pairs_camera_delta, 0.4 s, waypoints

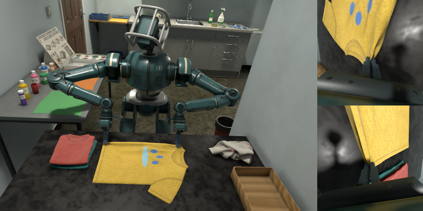R -287 196 1125, -4 100 0, 6 0 -100, 5. L 106 217 1148, -5 100 -2, -6 1 100, 4. Base. Camera 1540, 8 -85 -52

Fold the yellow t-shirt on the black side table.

R: position x=+0 y=-1 z=+0 grip=+13 | L: position x=+0 y=-1 z=+0 grip=+15 | base forward=+0 left=+0 turn_left=+0.0
